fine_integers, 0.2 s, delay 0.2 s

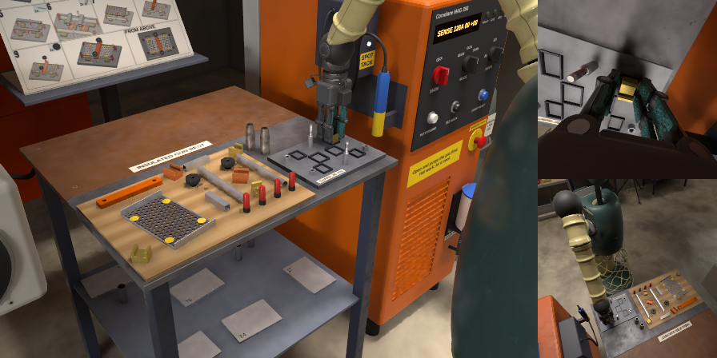R 638 -458 43, 1 0 -100, -32 -95 -1, 34. Camera 124 692 646, 45 -73 -52, -85 -52 -1
63844,-45803,4295,-30966,5006,-97,3357

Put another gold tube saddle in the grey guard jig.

63852,-45865,5472,-30966,5010,-96,3357
